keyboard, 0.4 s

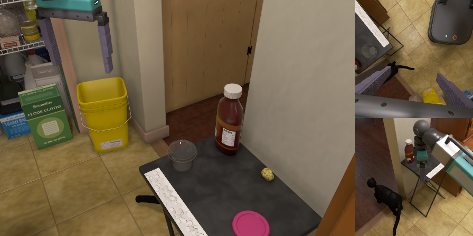R -232 374 676, 0 100 0, -97 0 25, 128. Camera 1343, 0 63 78, 100 0 0

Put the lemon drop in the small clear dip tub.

> d15 f6 s7 q1 l1 x40
